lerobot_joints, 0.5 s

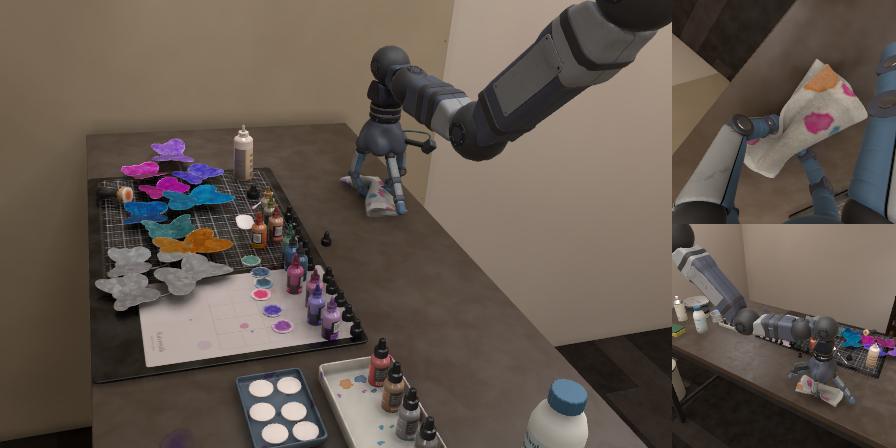R joints 50 35 69 0 -104 -81, 314 -377 915, 0 0 -100, 86 52 0, 22, tips 0 -15 147, 114 0 129, 0 23 147, -114 0 129. Torso joints 626. Base. Camera 176 842 1489, 15 -87 -47, -97 -21 7
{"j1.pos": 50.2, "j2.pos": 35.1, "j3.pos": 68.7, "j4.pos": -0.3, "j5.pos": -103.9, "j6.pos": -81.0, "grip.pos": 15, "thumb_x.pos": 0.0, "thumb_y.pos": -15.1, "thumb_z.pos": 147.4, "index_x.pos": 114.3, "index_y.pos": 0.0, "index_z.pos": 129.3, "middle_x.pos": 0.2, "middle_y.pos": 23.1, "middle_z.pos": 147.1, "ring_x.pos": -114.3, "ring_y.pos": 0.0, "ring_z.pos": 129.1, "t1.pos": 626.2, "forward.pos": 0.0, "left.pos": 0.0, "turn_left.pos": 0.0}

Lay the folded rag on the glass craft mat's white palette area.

{"j1.pos": 50.2, "j2.pos": 35.0, "j3.pos": 68.3, "j4.pos": 0.5, "j5.pos": -103.6, "j6.pos": -81.8, "grip.pos": 0, "thumb_x.pos": 0.0, "thumb_y.pos": -9.1, "thumb_z.pos": 146.6, "index_x.pos": 114.3, "index_y.pos": 0.0, "index_z.pos": 129.3, "middle_x.pos": 0.1, "middle_y.pos": 13.5, "middle_z.pos": 146.4, "ring_x.pos": -114.4, "ring_y.pos": 0.0, "ring_z.pos": 129.5, "t1.pos": 626.0, "forward.pos": 0.1, "left.pos": 0.0, "turn_left.pos": 0.0}
